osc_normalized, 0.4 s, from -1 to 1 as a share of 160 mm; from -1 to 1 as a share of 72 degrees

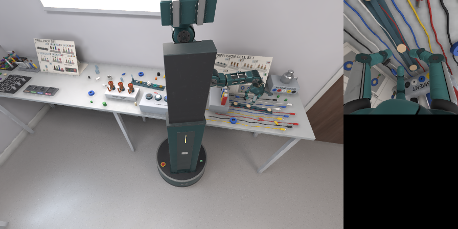R 72 -519 82, 0 -1 -100, -15 99 -1, 45, tips 0 -31 152, 27 15 152, -27 15 152. Base. Camera -715 103 986, 62 -2 -79, -8 -100 -3

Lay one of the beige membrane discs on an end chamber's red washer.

[-0.001, 0.002, -0.175, 0.005, -0.003, -0.002, 0.39, 0.000, 0.000, 0.000, 0.000, 0.000, 0.000, 0.000, 0.000, 0.000, 0.000, 0.000, 0.000]
